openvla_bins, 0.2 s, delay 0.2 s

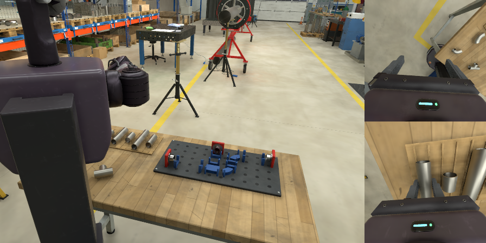R -447 58 1402, -3 90 44, 96 15 -24, 33. L -795 -68 1002, -3 90 44, 95 -12 30, 110. Base. Camera 713, 3 -90 -44

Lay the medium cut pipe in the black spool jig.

129 112 120 128 128 128 52 128 128 128 128 128 128 255 128 128 128
